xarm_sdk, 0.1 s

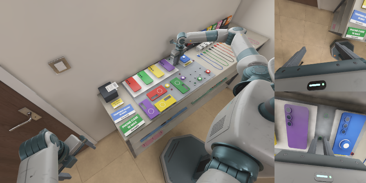R 543 -514 22, 0 0 -100, -34 -94 0, 23. L 541 481 253, 0 0 -100, 0 -100 0, 128. Base. Camera 270 375 866, 38 -43 -82, -81 -59 -6
right.set_servo_cartesian([542.7, -513.7, 22.1, 179.9, -0.1, -19.9])
right.set_gripper_position(151)
left.set_servo_cartesian([541.3, 480.6, 252.9, 180.0, 0.1, 0.0])
left.set_gripper_position(850)
base.move(0.0, 0.0, 0.0)

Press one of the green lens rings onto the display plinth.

right.set_servo_cartesian([542.6, -513.7, 22.2, 179.9, 0.0, -20.0])
right.set_gripper_position(44)
left.set_servo_cartesian([541.4, 480.5, 252.9, 180.0, 0.1, 0.0])
